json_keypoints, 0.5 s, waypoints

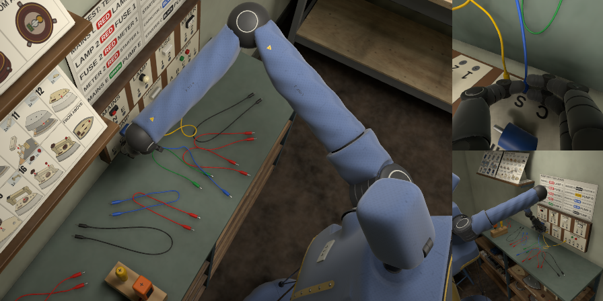R 868 -284 112, 44 -38 -81, 9 92 -38, 2, tips 0 -16 161, 15 7 159, -15 9 161. Base. Camera 354 367 1489, 12 -47 -87, -92 -37 7
{"arm": {"points": [814.4, -238.3, 209.5, 866.7, -294.1, 116.4, 868.7, -274.2, 108.1], "thumb": [0.0, -16.1, 161.3], "index": [15.2, 7.0, 159.5], "middle": [-15.2, 9.0, 161.3]}, "base": [0.0, 0.0, 0.000]}

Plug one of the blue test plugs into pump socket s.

{"arm": {"points": [815.4, -239.4, 208.0, 869.8, -294.0, 115.5, 871.6, -275.6, 107.9], "thumb": [0.0, 6.0, 145.8], "index": [15.2, -6.4, 151.3], "middle": [-15.2, -8.3, 150.4]}, "base": [0.0, -0.1, 0.000]}
